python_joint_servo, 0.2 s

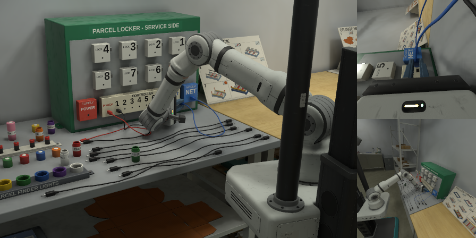R joints -31 64 83 -100 84 57, 735 151 72, 68 -73 0, 0 0 -100, 14. Torso joints 448. Base. Camera -940 721 618, 90 -30 -33, -31 -95 2
arm.servo_j([-0.541, 1.115, 1.447, -1.747, 1.461, 1.000])
arm.gripper.move(0.014)
torso.move(0.448)
base.move(0.000, 0.000, 0.000)

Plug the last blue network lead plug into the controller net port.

arm.servo_j([-0.537, 1.126, 1.414, -1.749, 1.449, 0.979])
arm.gripper.move(0.000)
